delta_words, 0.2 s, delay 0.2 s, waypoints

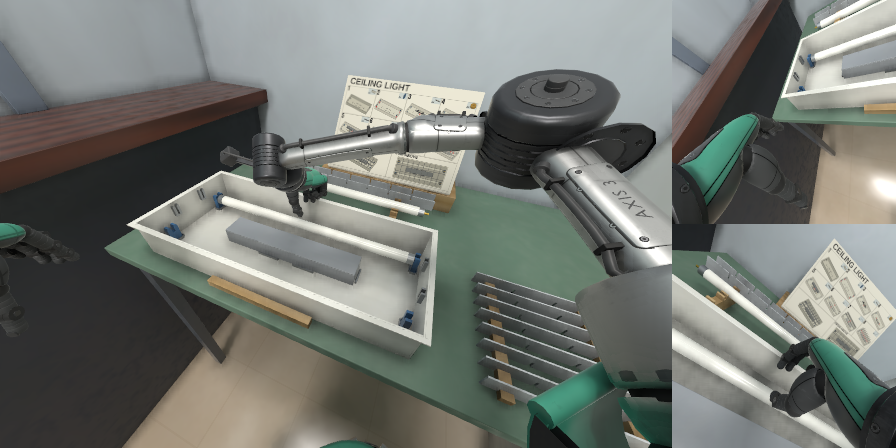R -59 332 451, 6 99 15, 35 -16 92, 37, tips 15 22 124, 24 71 125, 6 77 125, -10 40 66, -21 39 60. L -393 294 181, 0 100 0, 32 0 -95, 96, tips 15 12 123, 21 -106 124, 4 -106 125, -13 -107 122, -28 -104 102. Base. Head -19 31. Camera 435, 4 65 76, 100 -6 0

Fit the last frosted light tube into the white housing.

R right 23 up 44 away 63 tipnear 1 close 2t500500500i500500500m500495500r500500500l500500500 L right 0 tipaway 0 B500500500
